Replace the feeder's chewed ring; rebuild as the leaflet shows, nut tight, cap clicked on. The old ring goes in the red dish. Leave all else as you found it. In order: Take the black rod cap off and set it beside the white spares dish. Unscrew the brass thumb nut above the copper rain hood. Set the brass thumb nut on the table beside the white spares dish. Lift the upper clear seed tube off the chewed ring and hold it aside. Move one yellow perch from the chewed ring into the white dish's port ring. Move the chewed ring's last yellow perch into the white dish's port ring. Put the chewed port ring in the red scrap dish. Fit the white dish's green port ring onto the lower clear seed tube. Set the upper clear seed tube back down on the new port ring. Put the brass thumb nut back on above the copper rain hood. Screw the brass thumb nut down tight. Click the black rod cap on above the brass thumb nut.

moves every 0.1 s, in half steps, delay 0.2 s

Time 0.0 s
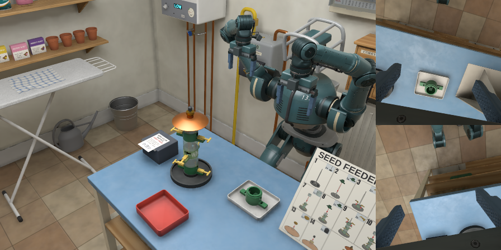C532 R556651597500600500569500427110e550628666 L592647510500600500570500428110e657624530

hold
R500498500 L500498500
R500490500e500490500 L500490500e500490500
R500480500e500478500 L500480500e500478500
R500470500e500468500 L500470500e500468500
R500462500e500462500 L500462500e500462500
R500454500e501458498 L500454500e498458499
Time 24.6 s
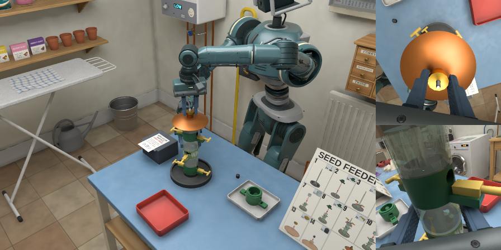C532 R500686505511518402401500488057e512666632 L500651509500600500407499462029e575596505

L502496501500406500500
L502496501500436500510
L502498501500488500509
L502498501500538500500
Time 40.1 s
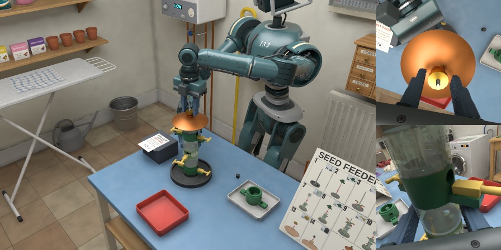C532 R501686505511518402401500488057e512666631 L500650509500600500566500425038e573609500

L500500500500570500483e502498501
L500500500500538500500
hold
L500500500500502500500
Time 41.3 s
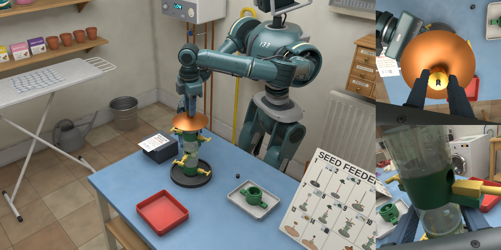C532 R501686505511518402401500488057e512666631 L500650509500600500559500419028e573609500

L502498501500378500500
L502498501500380500500
L502498501500380500500
L502498501500380500500e501486504
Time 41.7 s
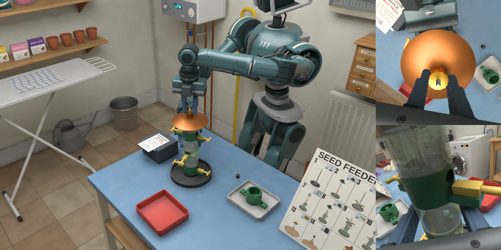C532 R500686505511518402401500488057e512666631 L500650509500600500600500495027e574607500

L502498501500378500500
L502498501500378500500
L502498501500380500500
L502498501498380499500
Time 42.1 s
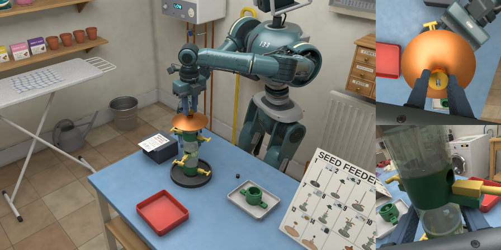C532 R500686505511518402401500488057e512666631 L500650509500600500566500575027e574605501

L502498501498380499500e502484507
L502498501500378500500
L502498501500378500500
L504498501498380499500
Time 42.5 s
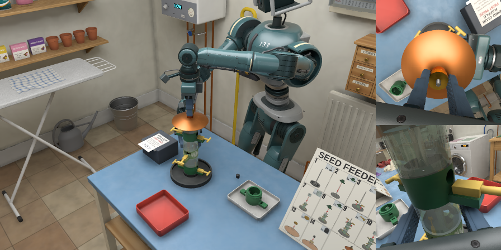C532 R500686505511518402401500488057e512666631 L500650509500600500473500596027e575602502

L504498501498380499500
L502498501500380500500e502482507
L502498501500380500500
L502498501498380499500
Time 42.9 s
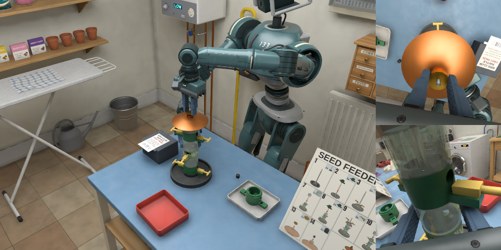C532 R500686505511518402401500488057e512666631 L500650509500600500408500540027e575600503

L502498501500378500500
L502498501500378500500
L502498501500378500500e501480511
L502498501500384500500
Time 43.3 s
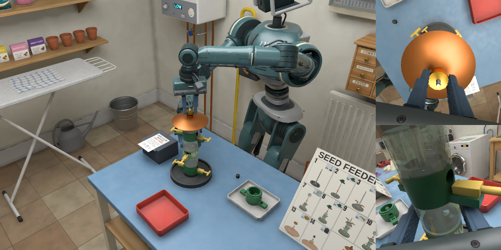C532 R500686505511518402401500488057e512666631 L500650509500600500407500464027e575597504

L502498501498404499500
L502498501500434500511
L502498501500486500500
L502498501500538500500
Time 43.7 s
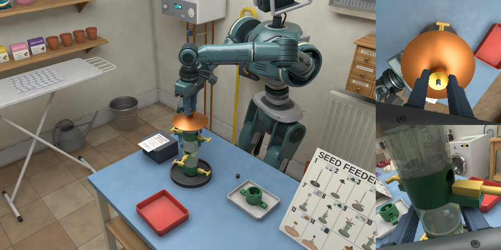C532 R500686505511518402401500488057e512666631 L500650509500600500451500413027e575594506

L500500500498582499500
L500502500498608499500
L500500500501618498500
L500500500501620498500e497512495
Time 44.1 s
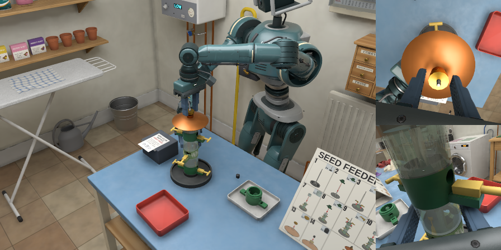C532 R501686505511518402401500488057e512666631 L500649509500600499415499447038e575596505

L500500500500620500500
L499500502502620501500
L500500500500620500500
L500500500500622500500
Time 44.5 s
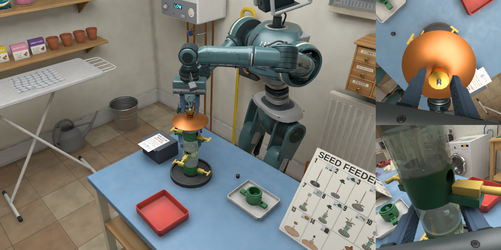C532 R501686505511518402401500488057e512666631 L500649509500600500405500532038e575599503

L500500500500620500500e499508498
L500500500500620500500
L502500501500620500500
L502500501501620498500
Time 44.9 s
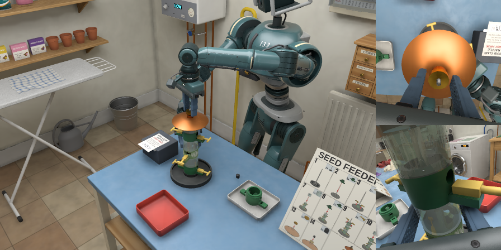C532 R501686505511518402401500488057e512666632 L500649509500600500476500597038e575602502

L500500500501622498500
L499500502500622500500e499506498
L499500502502620501500
L500498500500620500500
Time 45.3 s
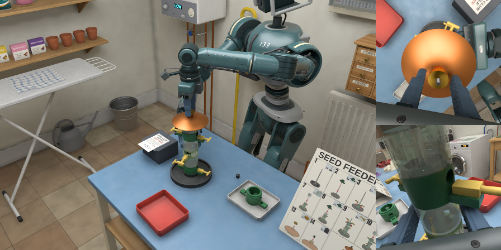C532 R500686505511518402401500488057e512666632 L500649509500600500551500586038e574604501

L500500500500620500500
L500500500500622500500
L500500500501622498500e498506499
L500500500501620498500
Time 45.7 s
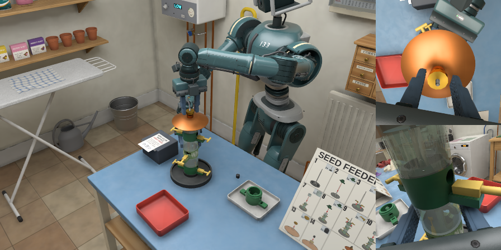C532 R500686505511518402401500488057e512666631 L500649509499600500599501515038e574607500

L499500502500620500500
L502500501500620500500
L502500501501620498500
L500500500501616498500e500504500
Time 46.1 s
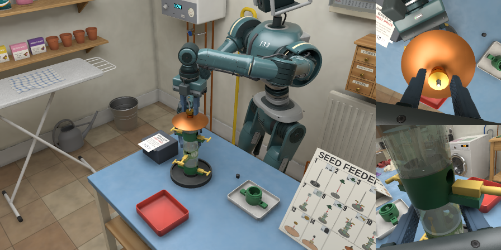C532 R500686505511518402401500488057e512666631 L500649509500600499574500432038e574609500

L498500499500596500500
L500498500500570500483
L502500501500538500500
hold
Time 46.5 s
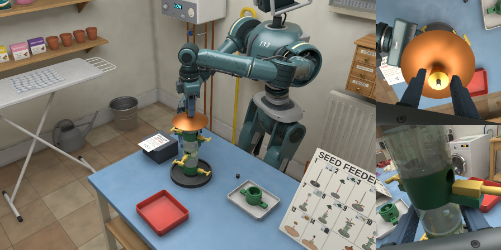C532 R501686505511518402401500488057e512666631 L500649509500600499512500401037e573610500

hold
hold
hold
L499500502500476500490
L499500502500448500500
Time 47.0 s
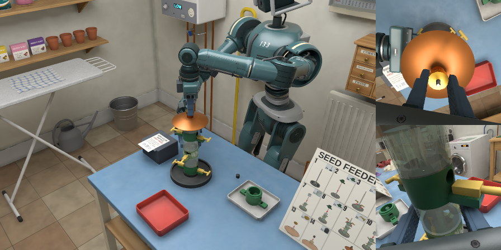C532 R501686505511518402401500488057e512666631 L500649509500600499507499400028e573610500

L499500502500416500500
L499500502500392500500e503488503
L500500500500382500500
L500500500500380500500
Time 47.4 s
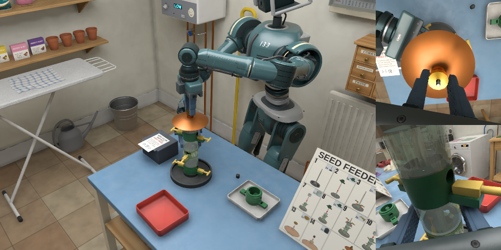C532 R501686505511518402401500488057e512666631 L500649509500600500560500420028e573608500

L500498500499380502500
L500498500499378502500
L502498501500378500500e503486503
L502498501500380500500
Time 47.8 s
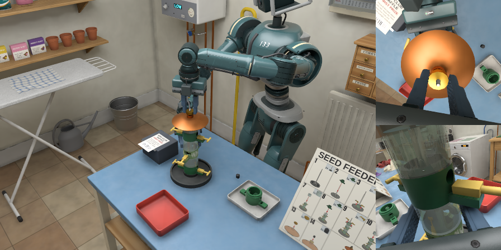C532 R500686505511518402401500488057e512666631 L500649509500600500600500495028e574607500

L502498499500380500500
L502496499498378499500
L502496501498378499500
L502496501500380500500e505484505
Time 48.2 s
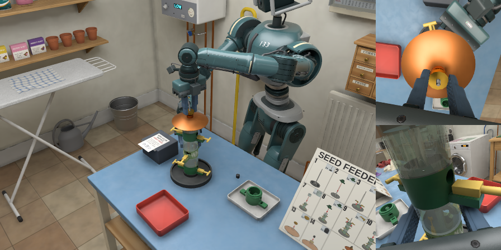C532 R500686505511518402401500488057e512666631 L500649509500600500558500582027e574605501

L502496501500380500500
L504496501498380499500
L504496501498380499500
L502496501500380500500
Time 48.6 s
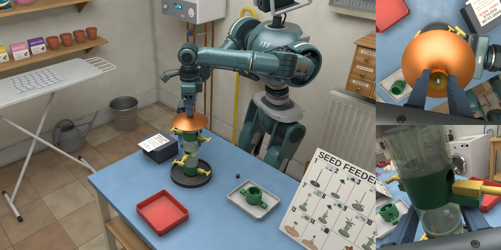C532 R500686505511518402401500488057e512666631 L500649509500600500484500599027e575602502

L502496501500378500500e502484507
L502496501500378500500
L502498501500380500500
L502498501500380500500
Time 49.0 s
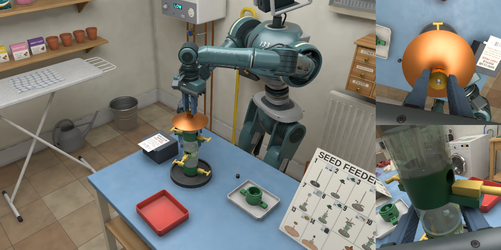C532 R500686505511518402401500488057e512666631 L500648509500600500413500549027e575599503

L502498501498380499500e501482511
L502498501498380499500
L502498501500378500500
L500498500500382500500
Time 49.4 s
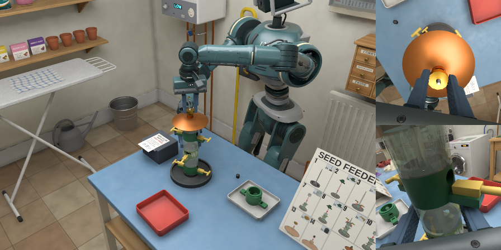C532 R501686505511518402401500488057e512666631 L500648509500600499407500464027e575596505

L500498500500404500500
L500498500500432500500
L500498500500462500500
Le501492504
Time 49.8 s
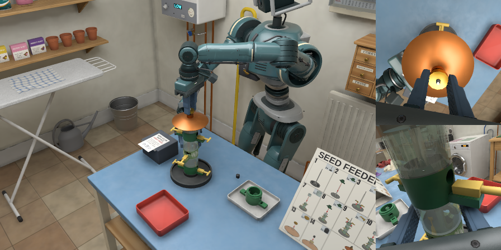C532 R501686505511518402401500488057e512666632 L500648509500600500452500412027e575594506

hold
hold
hold
L502480501
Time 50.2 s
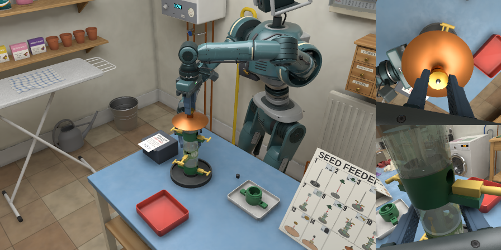C532 R500686505511518402401500488057e512666631 L500648509500600500458500409027e575593507

L504460501
L515454500500506500500
L535462495500514500500
L569478490500526500500
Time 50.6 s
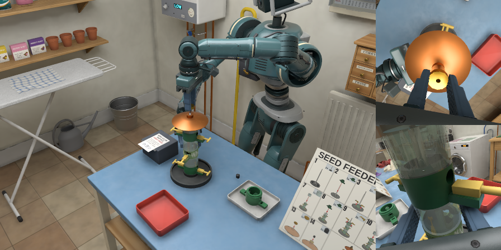C532 R500686505512518402401500488057e512666631 L501642509500600500456500410027e576591507

L601492488500538500500
R500492500 L618500487502546501500
R499482502 L624502486502550499500
R499470502 L626506485501552498500
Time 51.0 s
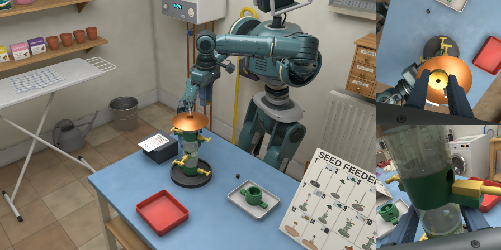C532 R501685505512518402401500488057e512666632 L520639506499600500435499424027e595592498

R499460502 L626516487501554498500e613558467
R500442500 L620534487501560498500e605580471
R500424500 L611556489501564498500e594604476
R500412500 L594582488501566498500
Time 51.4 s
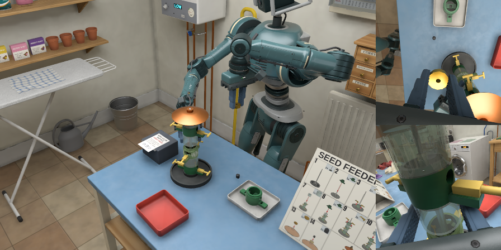C532 R500677505511518402401500488057e508659633 L547643503499600500410499456027e619605491

R501408502 L575600491501564498500
R502406501 L551614495501560498500
R500408500 L534622497501556498500
R499412502 L521624498500552500500
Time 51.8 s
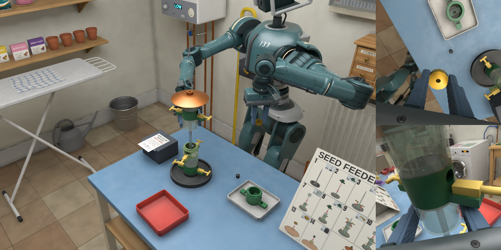C532 R500657505511518402401500489057e502642634 L563663501500600500400500501027e635627490

R499418502 L515624498499550502500
R502436501 L513624499499550502500e519512507
R502456501 L513624499500550500500e508498500
R500478500 L511622499500548500500e495494495
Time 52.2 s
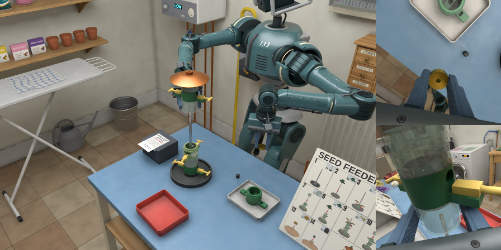C532 R500640505511518402401500489057e501628634 L566690500500600500408500538027e641635492

R498492499 L511616499499544502500e486496492
L508592500499536502500
L506566500500524500500
L504542499500512500500
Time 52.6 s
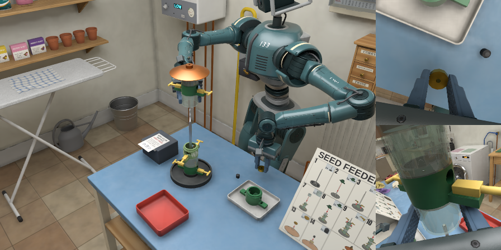C532 R500638505511518402401500489057e501627634 L568715500500600500425500566027e638633491

L502528501500504500515
L500514500
hold
L500500500
